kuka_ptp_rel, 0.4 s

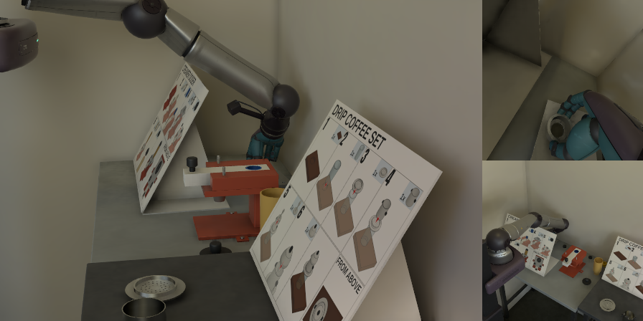R joints -14 106 -33 21 -102 -73 77, 624 195 -18, -21 0 -98, 1 100 0, 43, tips 15 18 124, 24 75 125, 6 76 125, -10 40 64, -21 39 58. Torso joints 857. Base. Camera 475 -1520 509, 7 96 -28, 100 -7 -1

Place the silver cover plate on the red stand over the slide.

PTP_REL {A1 -3.43, A2 -9.75, A3 1.00, A4 15.48, A5 1.93, A6 -0.13, A7 -0.76}
GRIP(27.2)
SET_thumb({thumb_x 1.0, thumb_y 7.1, thumb_z -4.4})
SET_index({index_x -1.1, index_y -5.0, index_z -2.3})
SET_middle({middle_x -0.4, middle_y -5.2, middle_z -2.6})
SET_ring({ring_x 0.1, ring_y -0.1, ring_z -2.8})
SET_little({little_x 0.1, little_y 0.3, little_z -2.6})
